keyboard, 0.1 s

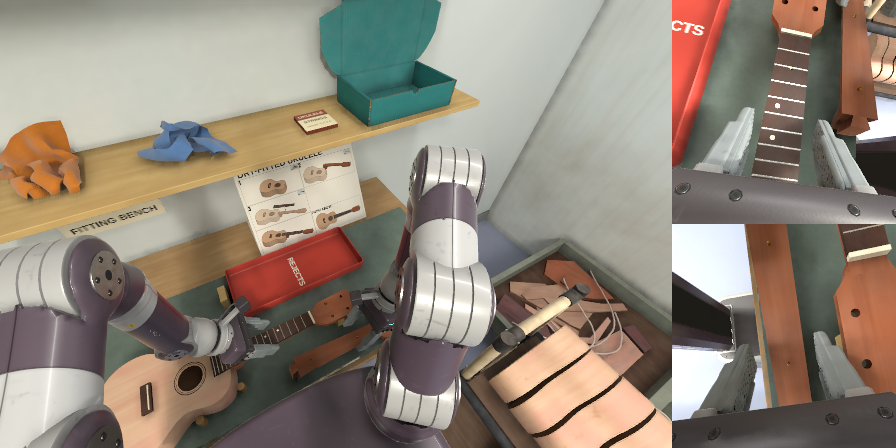R 50 710 280, -48 84 -26, -47 1 88, 58. L -167 693 266, 56 77 30, 47 -1 -88, 58. Base. Camera 803, 0 74 68, 100 0 0

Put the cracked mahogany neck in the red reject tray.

R> f9 w1 L> r7
